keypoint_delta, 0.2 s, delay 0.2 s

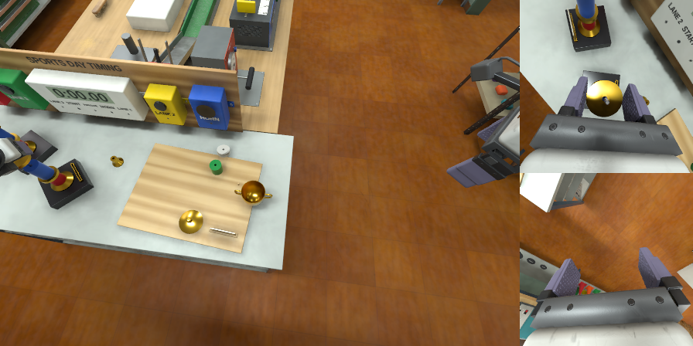R 357 332 184, -5 100 7, 74 -1 68, 94. L -680 557 312, -38 78 50, 80 0 60, 56. Base. Camera 1626, 0 91 42, 100 0 0

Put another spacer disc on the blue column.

R500500500 L501530500491500494507501506 B500500500
